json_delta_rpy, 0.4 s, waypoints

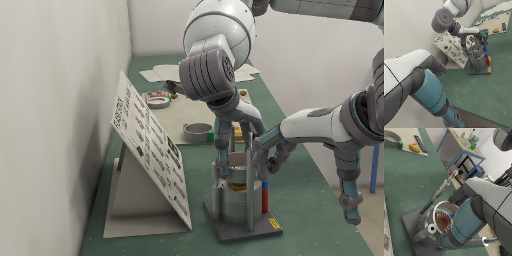R 607 151 145, -2 2 -100, -70 -72 0, 84, tips 22 8 153, 29 114 157, 6 111 155. L 551 501 262, 3 -23 -97, -66 73 -19, 119, tips 22 14 152, 30 -130 154, 6 -130 154. Base. Camera 734 1163 620, -3 -93 -36, -100 4 -4

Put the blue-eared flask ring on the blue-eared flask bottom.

{"right": {"position": {"x": 0.8, "y": -0.1, "z": -20.4}, "rotation": {"roll": 0.0, "pitch": -0.1, "yaw": 0.0}, "grip": 0.58, "thumb": {"thumb_x": -0.5, "thumb_y": 30.7, "thumb_z": -3.5}, "index": {"index_x": -1.6, "index_y": -10.3, "index_z": 1.1}, "middle": {"middle_x": 1.7, "middle_y": -17.4, "middle_z": -2.1}}, "left": {"position": {"x": 0.0, "y": 0.2, "z": 0.1}}, "base": {"forward": -0.1, "left": 0.0, "turn_left": 0.0}}
